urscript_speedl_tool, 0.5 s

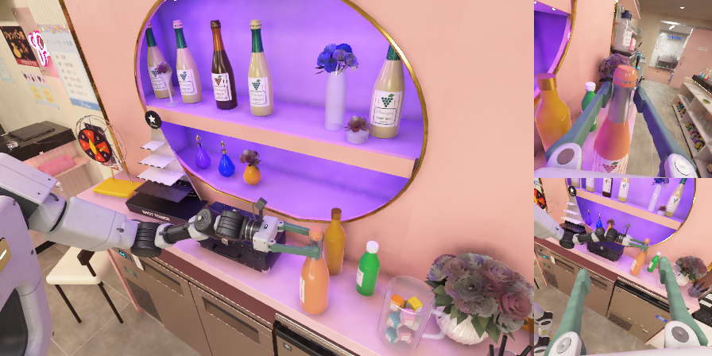R -186 430 100, 21 21 96, 92 -38 -12, 124. L 90 582 561, 94 2 -33, -33 0 -94, 41. Camera 843, -4 55 84, 100 7 0

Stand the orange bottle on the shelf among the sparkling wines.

speedl(in_tool([0.000, 0.000, 0.000, 0.00, 0.00, 0.00]), a=5) # right
rq_move(0) # right
speedl(in_tool([0.019, 0.001, -0.001, 0.00, 0.00, 0.00]), a=5) # left
rq_move(253) # left
